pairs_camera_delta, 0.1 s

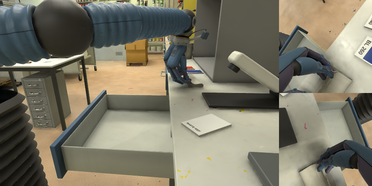R 205 -55 758, 50 74 45, -80 60 -9, 0, tips 15 35 143, 24 46 143, 6 47 143, -10 42 138. L 208 -104 886, 51 84 17, 82 -41 -40, 0, tips 14 -37 143, 24 -48 143, 6 -47 142, -10 -42 138. Camera 1111, -3 -94 -35

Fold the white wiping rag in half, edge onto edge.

R: position x=-5 y=+5 z=+1 rotation rx=-0.3 ry=-0.4 rz=+1.0 thumb thumb_x=+1 thumb_y=+15 thumb_z=-2 index index_x=-3 index_y=-10 index_z=-5 middle middle_x=+0 middle_y=-5 middle_z=-3 ring ring_x=+0 ring_y=+1 ring_z=+0 | L: position x=-6 y=+5 z=+3 rotation rx=+0.2 ry=-0.3 rz=+0.7 grip=+1 thumb thumb_x=+1 thumb_y=-14 thumb_z=-2 index index_x=-2 index_y=+9 index_z=-4 middle middle_x=-1 middle_y=+4 middle_z=-2 ring ring_x=+0 ring_y=+0 ring_z=+0
